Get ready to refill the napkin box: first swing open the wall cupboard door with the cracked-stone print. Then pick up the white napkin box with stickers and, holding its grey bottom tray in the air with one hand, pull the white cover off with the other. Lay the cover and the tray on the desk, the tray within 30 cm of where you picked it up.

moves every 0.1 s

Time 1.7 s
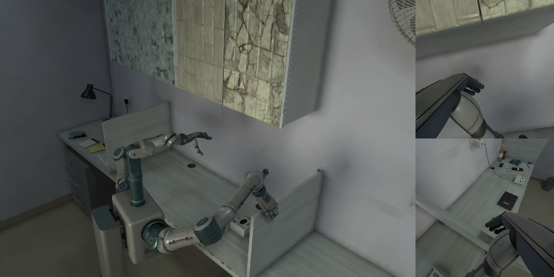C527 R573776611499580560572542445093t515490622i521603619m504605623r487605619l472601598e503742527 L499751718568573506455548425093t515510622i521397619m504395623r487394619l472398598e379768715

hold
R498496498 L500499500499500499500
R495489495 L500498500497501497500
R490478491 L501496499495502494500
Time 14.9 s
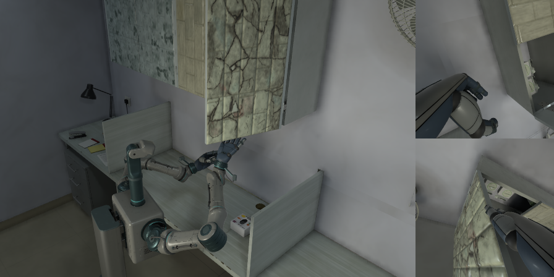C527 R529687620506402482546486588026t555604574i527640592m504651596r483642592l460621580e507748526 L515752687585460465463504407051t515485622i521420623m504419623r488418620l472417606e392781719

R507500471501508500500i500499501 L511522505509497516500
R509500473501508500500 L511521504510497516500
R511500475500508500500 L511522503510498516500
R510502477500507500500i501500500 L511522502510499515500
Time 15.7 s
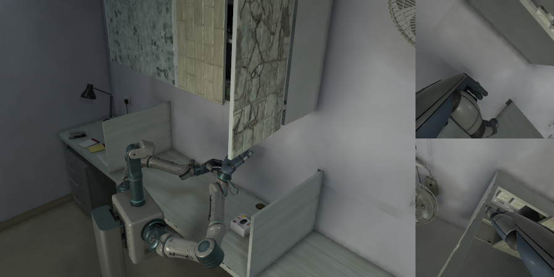C527 R534696607504402483560489579026t555604574i527640592m504651596r483642592l460621580e504758514 L525773689592514463462516409052t515486622i521420623m504419623r488418620l472417606e394777719

R500546511494499503500 L512521500511501515500
R503551513492498504500 L512521499511501515500
R506552513490498505500 L513522499511500515500e515493500
R508553514488497506500 L513522500511500515500e518493499
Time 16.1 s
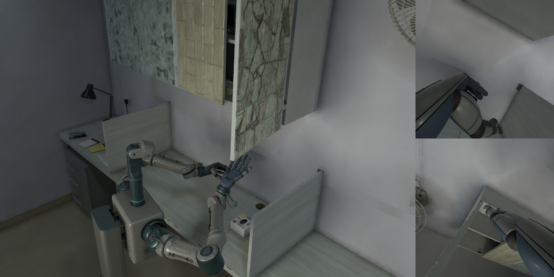C527 R536718613511401496558503581026t555604574i527640592m504651596r483642592l460621580e505764512 L530783689586539467456522413052t515486622i521420623m504419623r488418620l472417606e399774719

R509552513488497506500 L514522500511501515500
R508552512488497506500 L515521500511502515500
R507552510489497505500 L517522501511503515500
R506554509490498505500 L519522501512503515500
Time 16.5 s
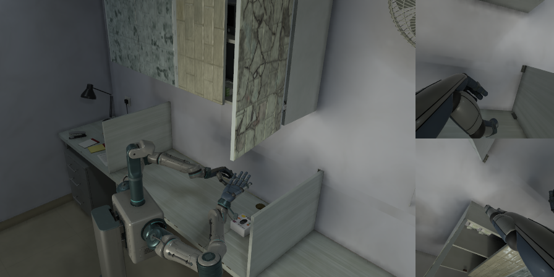C527 R539741618519403513553522582026t555604574i527640592m504651596r483642592l460621580e504770509 L537794690573562473448525418052t515486622i521420623m504419623r488418620l472417606e408769718

R505555507491498504500 L520522502512503514500
R503554504492498503500 L520522502511504514500
R501555502493498503500 L520522502511504514500
R500554502493498503500 L520522501512504514500
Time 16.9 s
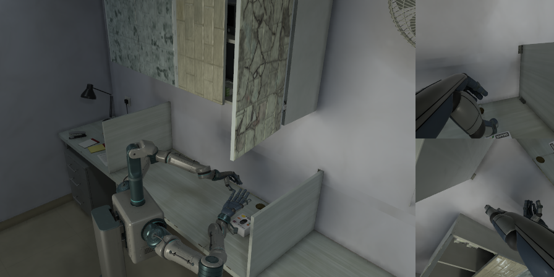C527 R540765620524406525550534580026t555604574i527640592m504651596r483642592l460621580e505775509 L545804691557580481438527426052t515486622i521420623m504419623r488418620l472417606e420764714

R501554502493498503500 L521522501512504514500e532494486
R501555502493498503500 L521522501512504514500
R501551502494498503500 L519522501510503513500
R500545502495498503500 L517519501509503511500
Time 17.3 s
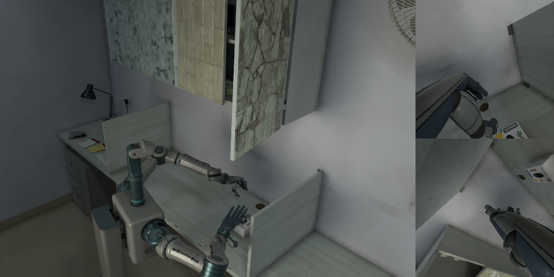C527 R541787622527410534545543578026t555604574i527640592m504651596r483642592l460621580e508777512 L553814692539592493429525434052t515486622i521420623m504419623r488418620l472417606e433761707

R500534501496499502500 L512514501508503508500
R500523501497500501500 L508509501505502505500
R500511501 L503504501502501503500
R500503500499500500500e499503498 L501501500501500501500
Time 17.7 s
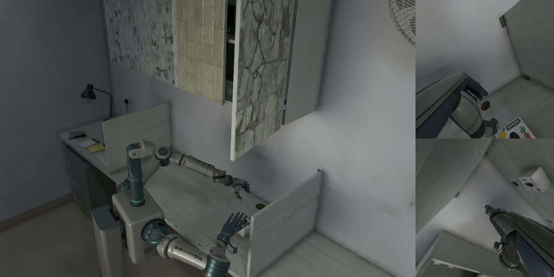C527 R541796622528412538544547576026t555604574i527640592m504651596r483642592l460621580e511779516 L556818692532595498425523438052t515486622i521420623m504419623r488418620l472417606e439761703

hold
hold
R500501500 L500501500
R500504501e500504500 L500505500e499506501
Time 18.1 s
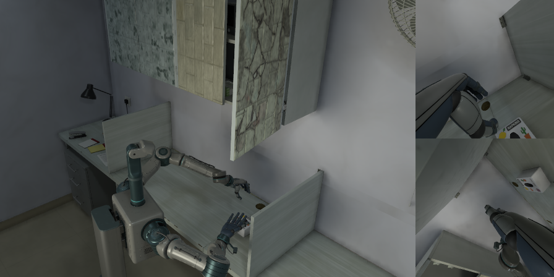C527 R541796622528412538544547576026t555604574i527640592m504651596r483642592l460621580e510779515 L556818692532595498426524438052t515486622i521420623m504419623r488418620l472417606e439761703

R500511501e500511500 L500511500e499512501
R500518500e500517500 L500518500e500517500
R500524500e501520502 L500523500e500521500
R500525500e501522502 L500525500e500523500
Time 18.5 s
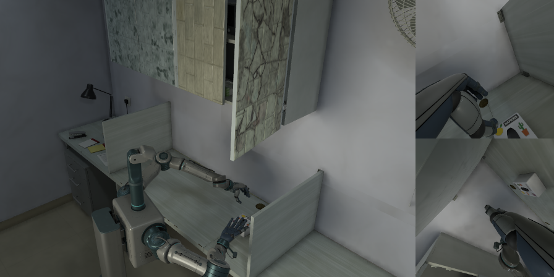C527 R541805622529412538544547576026t555604574i527640592m504651596r483642592l460621580e511786516 L556826692532595498426524438052t515486622i521420623m504419623r488418620l472417606e440768703

R500526500e501523501 L500526500e500524500
R500524500e500523500 L500524500e500524500
R500522500e500523499 L500522500e500523500
R500522500e499523499 L500521500e500522500
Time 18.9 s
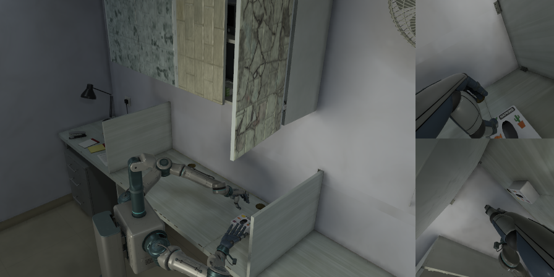C527 R541815622528412538544547576026t555604574i527640592m504651596r483642592l460621580e511796516 L556837692532595498426524438052t515486622i521420623m504419623r488418620l472417606e440779703

R500521500e499522499 L500521500e500521500
R500520500e499521499 L500520500e500521500
R500516500e498520497 L500517500e499520500
R500510500e497515496 L500510500e499514500
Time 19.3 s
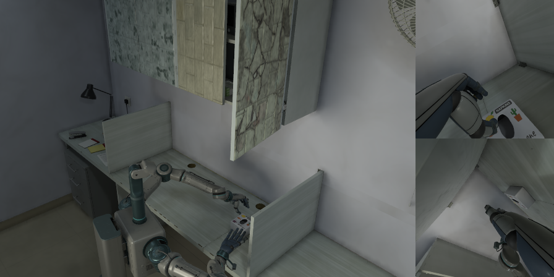C527 R541823622528412538544547576026t555604574i527640592m504651596r483642592l460621580e511805516 L556845692532595498426524438052t515486622i521420623m504419623r488418620l472417606e439788703

hold
hold
hold
hold
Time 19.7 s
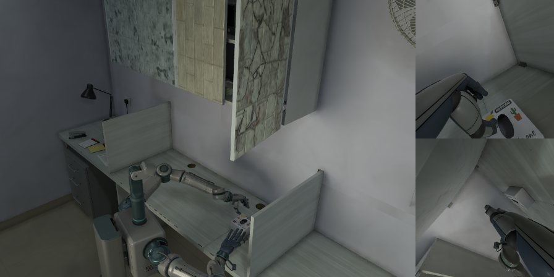C527 R541823622528412538544547576026t555604574i527640592m504651596r483642592l460621580e510807515 L556845692532595498426524438052t515486622i521420623m504419623r488418620l472417606e439789703

hold
L504508502499501501500
L509516503499502502500
L514525505498503503500
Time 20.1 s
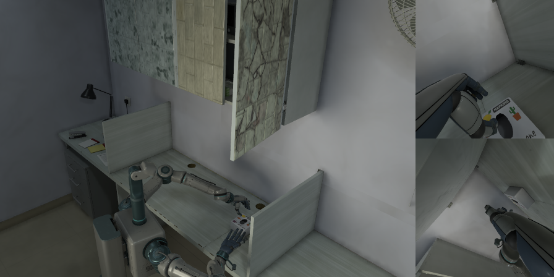C527 R541823622528412538544547576026t555604574i527640592m504651596r483642592l460621580e510807515 L558850693530595497424522439052t515486622i521420623m504419623r488418620l472417606e441791703

L517532506497503504500
L517534506497503504500
L515534504498503504500
L512529503498502503500
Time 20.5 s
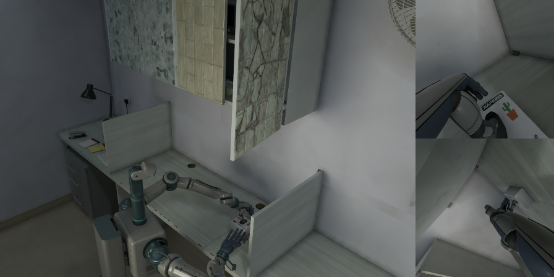C527 R541824622529412538544547576026t555604574i527640592m504651596r483642592l460621580e510807515 L565864695523597491420514442052t515486622i521420623m504419623r488418620l472417606e449800699

L509523501
L506515501
L504510501500500500500
hold
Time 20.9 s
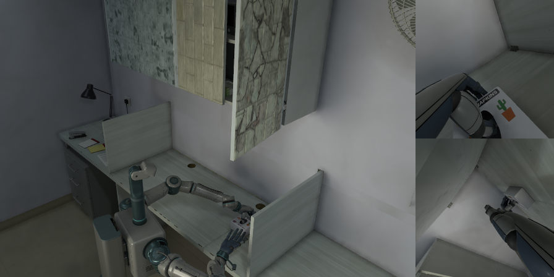C527 R541824622528412538544547576026t555604574i527640592m504651596r483642592l460621580e510807515 L567870695523597490420513442052t515486622i521420623m504419623r488418620l472417606e452805696

hold
hold
hold
L501502500t500495500m500505500r500505500l500505501
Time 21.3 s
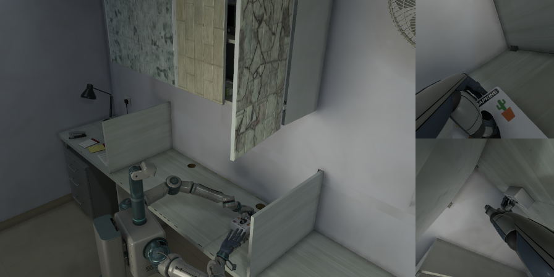C527 R541824622528412538544547576026t555604574i527640592m504651596r483642592l460621580e510807515 L567870695523597490420513442052t515486622i521420623m504419623r488418620l472417606e452805696

L502505501
L502507501t500496500m500505500r500505500
L503508500m500505500r500505500l500503501
L502507500m500505500r500505500l500506501
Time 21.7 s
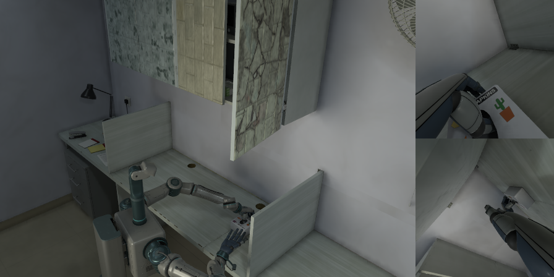C527 R541824622528412538544547576026t555604574i527640592m504651596r483642592l460621580e510807515 L568873695523597490420513442044t515481622i521420623m504426623r488425620l472423607e453807695

L501506501t500499500m500505500r500506500
L501504502t500497500i500494500m500505500r500506500l500505500
L500504502t500496500m500505500r500506500l500503500
L500505502m500505500r500506500l500503500
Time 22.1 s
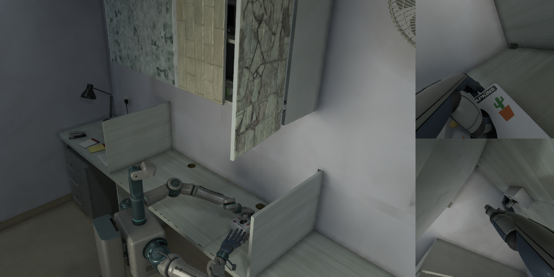C527 R541823622528412538544547576026t555604574i527640592m504651596r483642592l460621580e510807515 L568874696523597490420513442041t516479622i521414623m504432623r488432620l473429608e454808694

L500506502t499496500i500496500m500505500r500506500l500505500
L500506502t499496500m500505500r500506500l500505500
Lm500505500r500506500l500505500
Lt499502501m500505500r500506500l500505500
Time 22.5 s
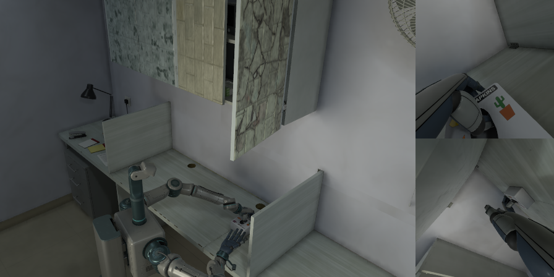C527 R541823622528412538544547576026t555604574i527640592m504651596r483642592l460621580e510807515 L568874696523597490420513442035t516475621i521411623m504438623r488440620l473435608e454808694

Lm500505500r500506500l500505500
Lm500505500r500506500l500505500
Lt499503500m500505500r500506500l500505500
Lm500505500l500506499
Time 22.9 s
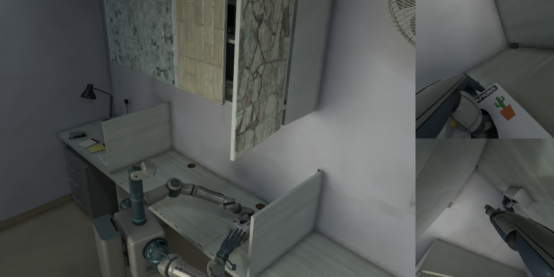C527 R541823622528412538544547576026t555604574i527640592m504651596r483642592l460621580e510807515 L568874696523597490420513442033t517476621i521411623m504444623r488447620l472441608e454808694

Lm500505500l500506499
Lt499496500i500502500m500501499r500486499l500489500
Lt499491498i500505500m500501498
Lt500485497i499508501m500503498
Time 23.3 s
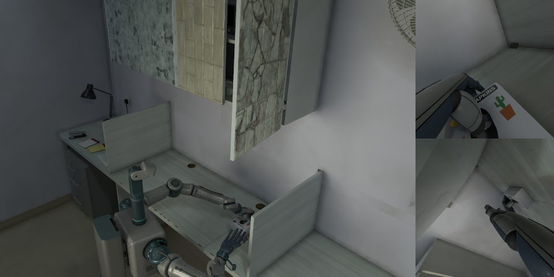C527 R541823622528412538544547576026t555604574i527640592m504651596r483642592l460621580e510807515 L568875696523597490420513442026t516471620i521415623m504445623r488436619l472433608e454808694

Lm500503498
Lt500490498i500506500m500505498r500501500l500501500
Li500504500m500504499l500502500
Lm500504499
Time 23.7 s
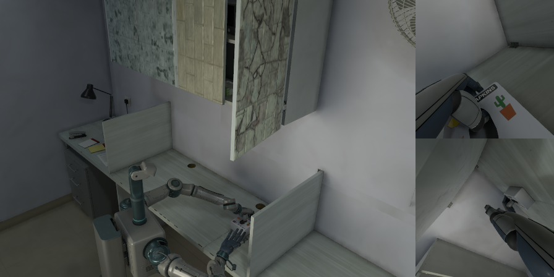C527 R541823622528412538544547576026t555604574i527640592m504651596r483642592l460621580e510807515 L569875696523597491420513442012t516461619i521422624m504447622r488435619l472433608e454808694

Li500502500m500506499r500502500l500503500
Lt500496499i500502500r500502500
hold
Lt500491498i500506499m501510498r500506500l500506500
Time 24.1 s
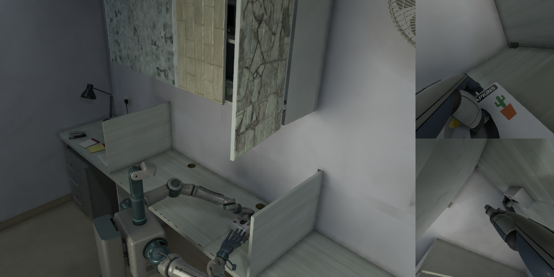C527 R541824622528412538544547576026t555604574i527640592m504651596r483642592l460621580e510807515 L569875696523597491420514442010t516461619i521424624m504448623r488437619l472435608e454808694

Lt500490498i500506499
Lm501510497r500505500l500505500
Lt501489496i500503499r500503500l500503500
Lr500503500l500502500
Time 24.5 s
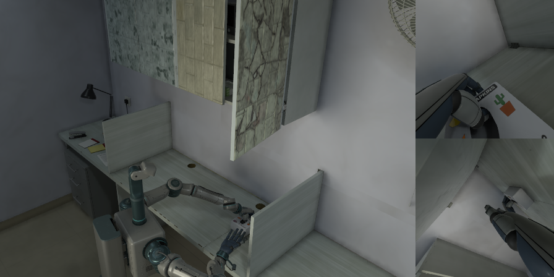C527 R541823622528412538544547576026t555604574i527640592m504651596r483642592l460621580e510807515 L568874696523597491420514442006t517460620i521430622m504449625r488443619l472441608e454808695

Ll500502500
L500503500
L500499500
L500492500
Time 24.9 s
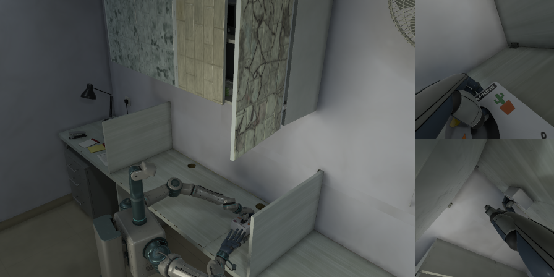C527 R541824622528412538544547576026t555604574i527640592m504651596r483642592l460621580e510807515 L568874696523597491420513442005t517460620i521431622m504448625r488445619l472443608e453808695

L499479500
L498467500m500511494
L496458500t499493497e492481506
R499500502 L494453501e490480507
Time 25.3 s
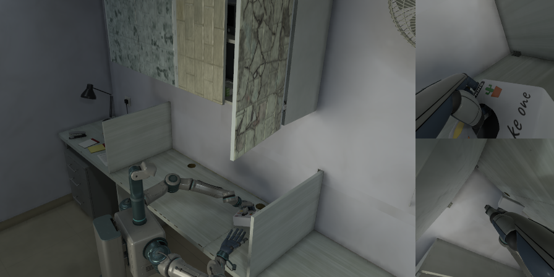C527 R541824622528412538544547576026t555604574i527640592m504651596r483642592l460621580e510807515 L567859697523597491420514442001t517457619i521431622m502450624r488445619l472443608e451802696

R499501509 L491450502500501501500
R497502519 L486451502501503501500
R495503531 L479456504501506501500
R494504541 L472462506501508502500
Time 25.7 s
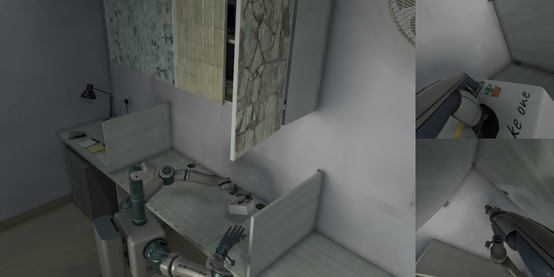C527 R540825632528412538544547576026t555604574i527640592m504651596r483642592l460621580e516806524 L560839698521597491416513447002t517457619i521431622m502450624r488445619l472443608e444791701

R493504549 L467469507502510502500t499494498m503511494
R492505553 L467477506502510502500
R491505555500499501500 L472487505502509502500
R491505555 L481497504501506501500
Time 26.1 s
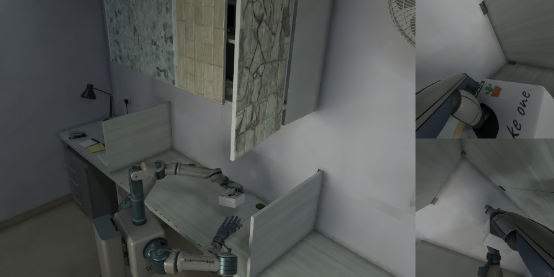C527 R536827655528412538544547577026t555604574i527640592m504651596r483642592l460621580e523808548 L547831700518598492410513459002t518458619i521431622m507450624r488445619l472443608e430787708

R492505555 L491504502500503501500
R492505554 L497506500
R493505552
R493503548e492511540 L500501500
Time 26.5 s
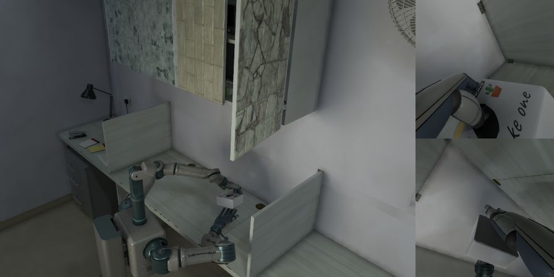C527 R533829678528412537544547577026t555604574i527640592m504651596r483642592l460621580e523812571 L546833701517598491409512460003t519458619i521431622m507450624r488445619l472443608e428787709

R494501538
R496499528
R499497515500500500500
R500497506
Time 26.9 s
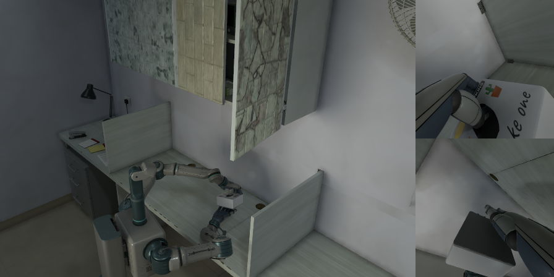C527 R532828688529412537544547577026t555604574i527640592m504651596r483642592l460621580e520815582 L546833701517598491409512460003t519458619i521431622m507450624r488445619l472443608e428788709

R500498501
hold
hold
L500500500502502500500t497494498
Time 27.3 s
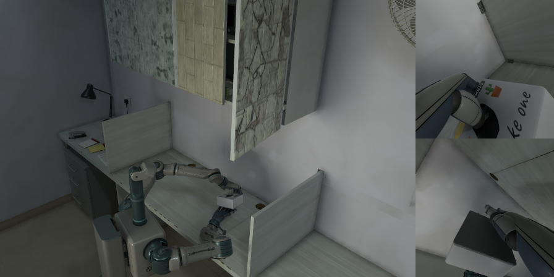C527 R532828688529412537544547577026t555604574i527640592m504651596r483642592l460621580e520814582 L546833701517598491409512460003t519458619i521431622m507450624r488445619l472443608e428788709

L500500500504503500500
R500500500 L500500500506505500500
L499500500509507501500
L499501501510508501500
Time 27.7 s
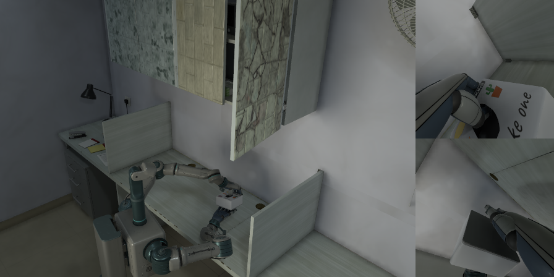C527 R532828688529412538544547577026t555604574i527640592m504651596r483642592l460621580e520814582 L545833701516599501406516470003t519458620i521431622m507450624r488445619l472443608e428787709

L500501501511508500500
L500501501511508500500
L499500500510507500500
L499500500507506500500t497495498m498513493
